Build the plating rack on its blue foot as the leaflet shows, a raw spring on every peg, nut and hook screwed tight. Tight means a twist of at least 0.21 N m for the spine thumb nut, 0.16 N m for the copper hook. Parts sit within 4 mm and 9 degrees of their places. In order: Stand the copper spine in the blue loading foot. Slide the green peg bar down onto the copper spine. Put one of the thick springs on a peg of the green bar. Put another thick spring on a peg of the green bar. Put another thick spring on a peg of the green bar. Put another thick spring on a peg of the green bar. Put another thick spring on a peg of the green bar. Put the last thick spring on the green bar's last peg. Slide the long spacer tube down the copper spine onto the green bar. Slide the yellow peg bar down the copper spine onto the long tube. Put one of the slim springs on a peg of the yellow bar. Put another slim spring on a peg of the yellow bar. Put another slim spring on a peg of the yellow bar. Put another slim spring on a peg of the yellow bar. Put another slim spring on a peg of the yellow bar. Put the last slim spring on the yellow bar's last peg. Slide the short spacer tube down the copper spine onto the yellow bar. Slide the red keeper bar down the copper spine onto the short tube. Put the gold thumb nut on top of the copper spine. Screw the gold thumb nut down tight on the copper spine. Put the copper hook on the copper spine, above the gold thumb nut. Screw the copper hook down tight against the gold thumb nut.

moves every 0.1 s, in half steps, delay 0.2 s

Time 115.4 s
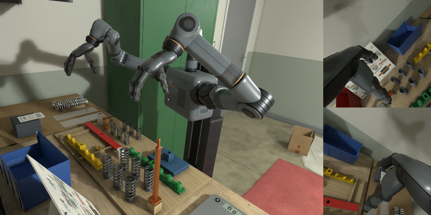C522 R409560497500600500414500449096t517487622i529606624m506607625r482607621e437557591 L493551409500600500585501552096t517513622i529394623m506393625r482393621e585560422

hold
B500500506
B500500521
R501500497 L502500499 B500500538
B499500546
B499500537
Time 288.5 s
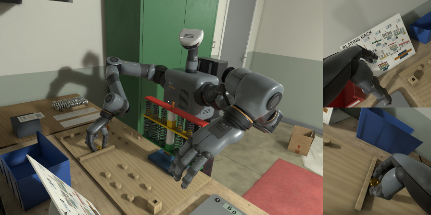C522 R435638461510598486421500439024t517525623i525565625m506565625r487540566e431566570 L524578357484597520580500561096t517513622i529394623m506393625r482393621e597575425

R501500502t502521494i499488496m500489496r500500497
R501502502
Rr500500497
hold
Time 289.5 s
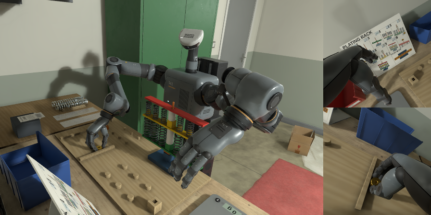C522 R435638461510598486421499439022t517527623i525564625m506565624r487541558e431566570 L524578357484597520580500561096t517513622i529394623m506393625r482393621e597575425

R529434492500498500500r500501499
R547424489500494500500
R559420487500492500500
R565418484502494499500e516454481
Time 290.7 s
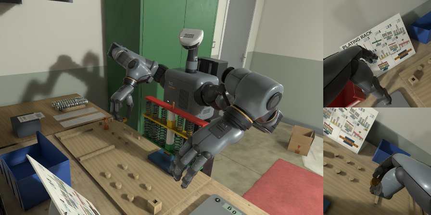C522 R467594454512598487429500430021t517527623i525564625m506565625r486542557e439544562 L524578357484597520580500561096t517513622i529394623m506393625r482393621e597575425

R566420486500492500500
R568420485500492500500
R571424484500494500500
R577436482500494500500
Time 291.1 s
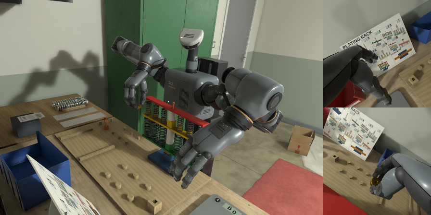C522 R482576451512599488432499426021t517527623i525564625m506565625r486542557e446535556 L524578357484597520580500561096t517513622i529394623m506393625r482393621e597575425

R587448480500492500500e551470460
R595466479500492500500e554472457
R593484479500492500500e551482456
R571506484e536492466
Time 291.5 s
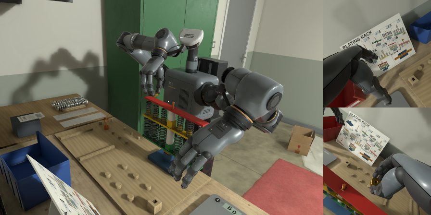C522 R499562447513599489436500423021t517527623i525564625m506565625r486542557e456528547 L524578357484597520580500561096t517513622i529394623m506393625r482393621e597575425

R543522489499498498500e520500479
R517518495
hold
hold
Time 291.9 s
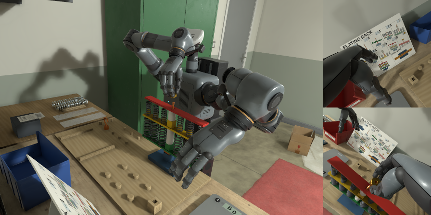C522 R516563444513599490439500421021t517527623i525564625m506565625r486542557e465525540 L524578357484597520580500561096t517513622i529394623m506393625r482393621e597575425

hold
hold
R500504500499500503500
R500508500500500504500
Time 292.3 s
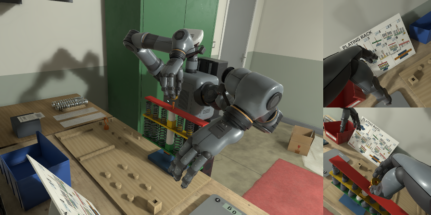C522 R516563444514599490439500420021t517527623i525564625m506565625r486542557e465526539 L524578357484597520580500561096t517513622i529394623m506393625r482393621e597575425

R500510500
R500510500502500504500
R500510500
R500508500
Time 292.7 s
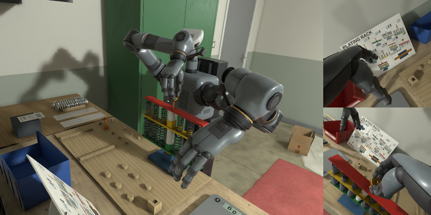C522 R516565444512599490439499420021t517527623i525564625m506565625r486542557e465526539 L524578357484597520580500561096t517513622i529394623m506393625r482393621e597575425

R498508501
R499508503
R501510502
R500510500
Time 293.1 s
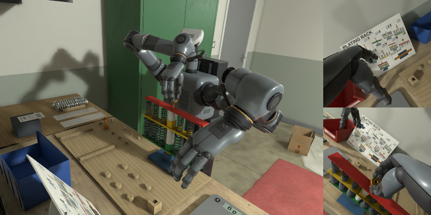C522 R516567443511599490440498420021t517527623i525564625m506565625r486542557e465526539 L524578357484597520580500561096t517513622i529394623m506393625r482393621e597575425

R500510500
R500510500
R500508500t503520494m500489495r500501500
R500508500
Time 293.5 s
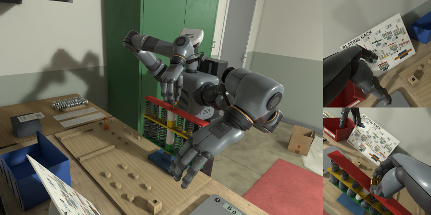C522 R516569444511599490439499420021t517527623i525564625m506565625r486542557e464527538 L524578357484597520580500561096t517513622i529394623m506393625r482393621e597575425

R500510500
R501510502498502501500
R501506502498516501500
R501502502500530500500
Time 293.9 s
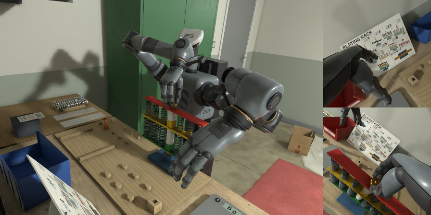C522 R516572443511599490440498420021t517526623i525564625m506565624r486543557e464527538 L524578357484597520580500561096t517513622i529394623m506393625r482393621e597575425

R502500499500490500500 B500500500
hold
hold
hold
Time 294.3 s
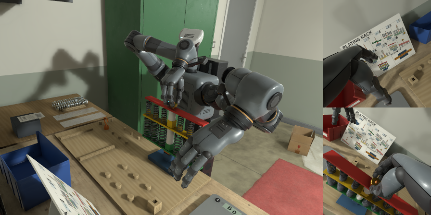C522 R516572443510599489436497423021t518526623i525564625m506564624r486543557e465527537 L524578357484597520580500561096t517513622i529394623m506393625r482393621e597575425

hold
R502500499
R500500500500508500500
R498500501500524500500
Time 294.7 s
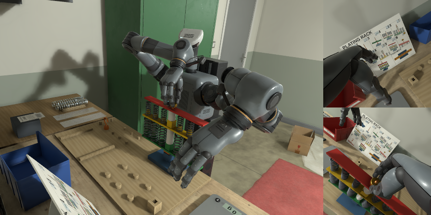C522 R516572444510599489439498421021t518526623i525564625m506564624r486543557e464528538 L524578357484597520580500561096t517513622i529394623m506393625r482393621e597575425

R499500503500526500500
R503500501
Rt500518495i499492497m500491496
Rt500514496i500493498m500493497
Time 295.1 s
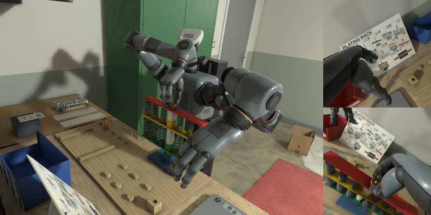C522 R515572444509599488429498429021t518526623i525564625m506564624r486543557e467526536 L524578357484597520580500561096t517513622i529394623m506393625r482393621e597575425

hold
hold
hold
hold
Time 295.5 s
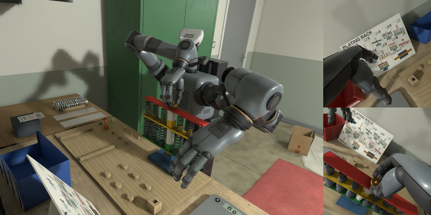C522 R516572444509599488429498430022t517526623i525564625m506565624r486543557e467526536 L524578357484597520580500561096t517513622i529394623m506393625r482393621e597575425

R500502500
Rt501516496m500492497
hold
Rt501518495i499491497m500491496
R500500500500502500500t502521494i499490497m500489496
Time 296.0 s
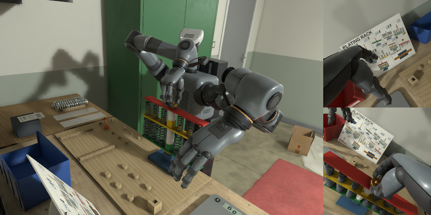C522 R516572444509599488429497430022t517526623i525564625m506565624r486543557e467526536 L524578357484597520580500561096t517513622i529394623m506393625r482393621e597575425

R500500500500512500500t502522494i499489497
R500500500500522500500e526488494
R502500499500526500500
R503502501500526500500t502515497i500493498m500491497
R501502502500526500500
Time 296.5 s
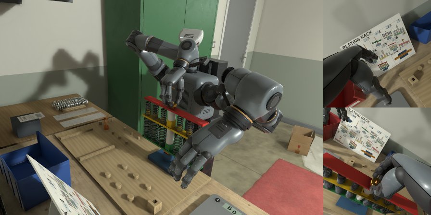C522 R515572443508599487423498436021t516527623i525563625m506565624r486543557e470525536 L524578357484597520580500561096t517513622i529394623m506393625r482393621e597575425

R498502501500524500500t502515496
R500502500500514500500t502518495i499492497m500491496
Rt503521494i499491497m500490496
Rt503522493i499490497m500489495
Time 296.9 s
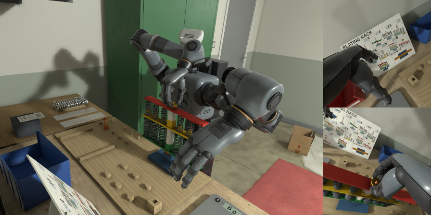C522 R516572444505599485412498452022t516526624i525563625m506565624r486543557e475524533 L524578357484597520580500561096t517513622i529394623m506393625r482393621e597575425

hold
R500500500500498500500t502517496i499492498m500491497
R500494500500486500500t501505499i500497499m500497499
R500488500500474500500t500499500i500500499m500501500
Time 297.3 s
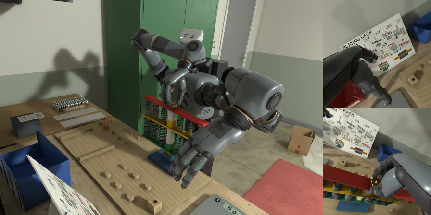C522 R516572444505599485411498454021t516527623i525564625m506565624r486543557e476524533 L524578357484597520580500561096t517513622i529394623m506393625r482393621e597575425

R498488501500468500500t499499500i500501500
R496490502500464500500t499498500i500502500m500502500
R499498503500464500500t500497500i500504500m500503500e468506517
R500500500500466500500i500505500m500503500r500499503
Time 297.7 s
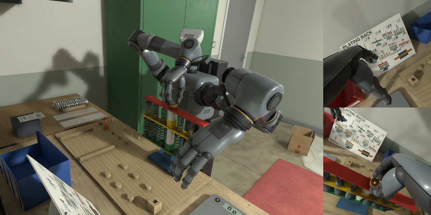C522 R516570443507599487420498440023t517525624i525564624m506566624r486543557e471525535 L524578357484597520580500561096t517513622i529394623m506393625r482393621e597575425

R500502500500466500500r500499505
R500500500500466500500t501500500m500501500r500499505
R498500501500466500500t500501500r500499505
R498500501499466498500r500499504
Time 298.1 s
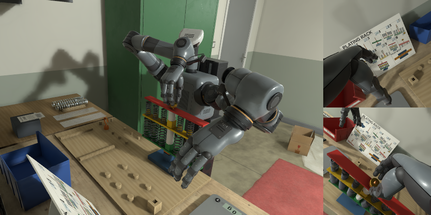C522 R516570444510599490442498419030t517523624i526569624m506569624r487542560e464527538 L524578357484597520580500561096t517513622i529394623m506393625r482393621e597575425

R500500500499466498500r500499504
R500500500500466500500r500499503
R500500500500466500500
R500500500500466500500e481518506
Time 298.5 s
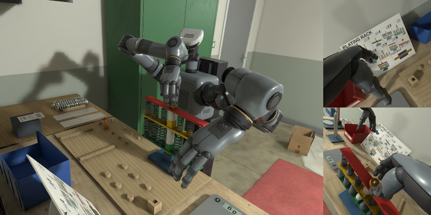C522 R516570444513599493465498406029t517524624i526569624m506569624r487541566e458532540 L524578357484597520580500561096t517513622i529394623m506393625r482393621e597575425

R500500500500468500500
R500498500500468500500
R500500500502466499500
R500500500501466497500
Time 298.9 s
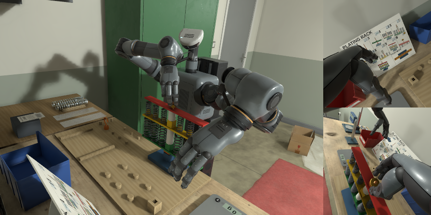C522 R516570444514599496490498401029t517524624i526569624m506569624r487540567e454536541 L524578357484597520580500561096t517513622i529394623m506393625r482393621e597575425

R500500500499466498500
R500500500500466500500
R498500501500466500500
R500500500500466500500e497520488
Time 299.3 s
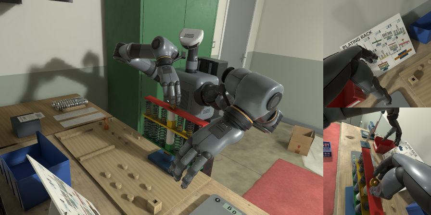C522 R516570444515599501516498401029t517524624i526569624m506569624r487540567e450542540 L524578357484597520580500561096t517513622i529394623m506393625r482393621e597575425

R500500500500466500500
R500500500500466500500
R500500500502466499500
R500500500502466499500
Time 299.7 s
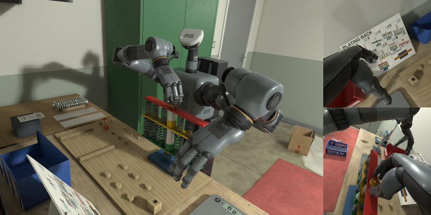C522 R516570444514599504541498409029t517524624i526569624m506569624r487540567e449547537 L524578357484597520580500561096t517513622i529394623m506393625r482393621e597575425

R500500500500466500500
R500500500500466500500
R500500500500466500500
R500500500500466500500e517508478
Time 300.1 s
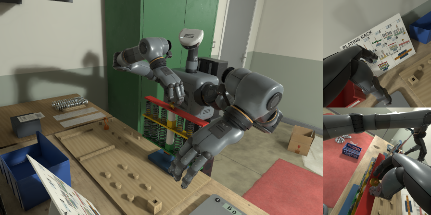C522 R516570444512599509564499423029t517524624i526569624m506570624r487540567e451552532 L524578357484597520580500561096t517513622i529394623m506393625r482393621e597575425

R500500500500466500500
R500498500500466500500
R500500500500466500500
R502500499500466500500
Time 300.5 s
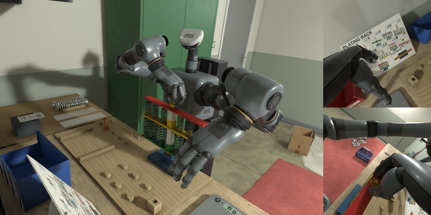C522 R516570444510599511582499442029t517524624i526569624m506570624r487540567e454555527 L524578357484597520580500561096t517513622i529394623m506393625r482393621e597575425

R503500501500466500500
R501500502500466500500
R500500500501466502500
R500498500501468502500
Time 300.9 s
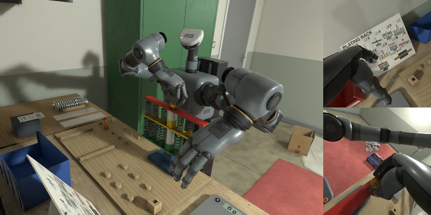C522 R516570444507599513594498466029t517524624i526569624m506570624r487540567e460557522 L524578357484597520580500561096t517513622i529394623m506393625r482393621e597575425

R500500500502480499500
hold
hold
R501498502
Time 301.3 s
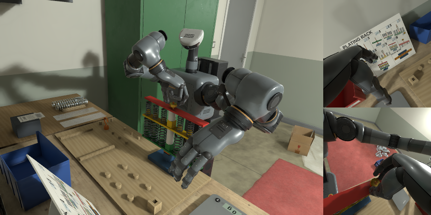C522 R515570444504599515599498484029t517524624i526569624m506570624r487540567e467556517 L524578357484597520580500561096t517513622i529394623m506393625r482393621e597575425

hold
hold
hold
R500498500
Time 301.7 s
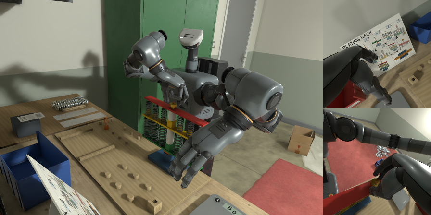C522 R516570444504599515599498484029t517524624i526569624m506570624r487540567e467556517 L524578357484597520580500561096t517513622i529394623m506393625r482393621e597575425

R500498500
hold
R500500500
hold
R500502500498502501500t500505500i500496500m500496500
R502508499498504501500
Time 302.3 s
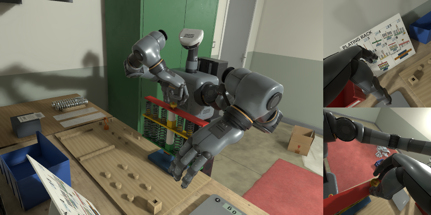C522 R516570444504599515599498484029t517524624i526569624m506570624r487540567e468556517 L524578357484597520580500561096t517513622i529394623m506393625r482393621e597575425

R503510501496504502500t500505500i500496500m500496500
R502506504489500505500t500499500i500496500e481496512
R501508502481498506500t500499500i500496500m500500501
R501510502479498506500t500505499i500499500m500498500
